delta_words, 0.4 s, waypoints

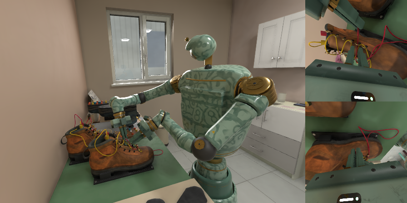R -176 385 747, 22 93 -28, 81 -1 58, 4. L -121 379 693, -81 55 -21, 51 83 23, 12. Base. Camera 1280, -1 22 97, 100 3 0

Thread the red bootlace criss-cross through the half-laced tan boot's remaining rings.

R right 1 up 19 near 2 tipaway 4 ccw 22 tipleft 15 close 4 L right 23 up 16 away 3 tipnear 5 cw 1 B500500500
